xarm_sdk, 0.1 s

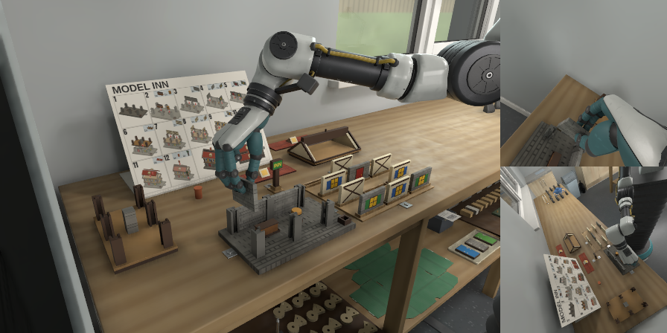R 620 -115 132, -8 9 -99, 77 64 0, 4, tips 15 36 124, 24 56 125, 6 55 125, -10 43 56, -22 42 51. Base. Camera 544 417 400, 11 -91 -40, -99 -11 -2
arm.set_servo_cartesian([619.9, -114.9, 131.8, -179.9, -6.9, 129.7])
arm.set_gripper_position(36)
arm.move_thumb(15.1, 36.3, 124.4)
arm.move_index(23.7, 55.6, 125.2)
arm.move_middle(5.9, 55.2, 125.4)
arm.move_ring(-9.7, 42.7, 56.4)
arm.move_little(-21.8, 41.8, 51.3)
base.move(0.0, 0.0, 0.0)

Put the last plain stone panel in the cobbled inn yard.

arm.set_servo_cartesian([620.1, -113.8, 115.2, -180.3, -7.1, 130.0])
arm.set_gripper_position(0)
arm.move_thumb(16.0, 44.5, 122.0)
arm.move_index(23.1, 51.8, 123.8)
arm.move_middle(5.7, 50.7, 123.5)
arm.move_ring(-9.8, 42.9, 56.3)
arm.move_little(-21.2, 41.4, 51.7)
